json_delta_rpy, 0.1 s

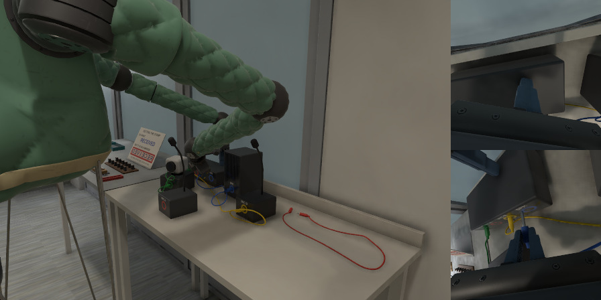R 759 367 74, 50 45 -74, -1 -85 -52, 12. L 904 402 90, 0 0 -100, -41 -91 0, 0. Base. Camera -88 -784 539, 63 74 -24, 76 -65 0

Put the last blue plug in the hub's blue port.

{"right": {"position": {"x": 0.7, "y": 0.3, "z": -7.3}, "grip": 0.00}, "left": {"position": {"x": 0.2, "y": 0.0, "z": -1.6}}}
